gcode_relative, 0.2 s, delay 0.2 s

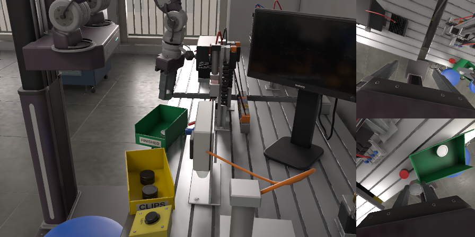R 371 -208 107, -13 9 -99, -51 -86 -1, 39. L 399 111 306, 0 0 -100, 0 -100 0, 110. Camera 426 -1397 569, -1 91 -43, 100 1 0

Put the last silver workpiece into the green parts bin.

T1 G91 G1 X-2.1 Y-21.6 Z-27.1 A0.0 B0.0 C-2.3 S0.1
T2 G91 G1 X0.0 Y-0.4 Z0.1
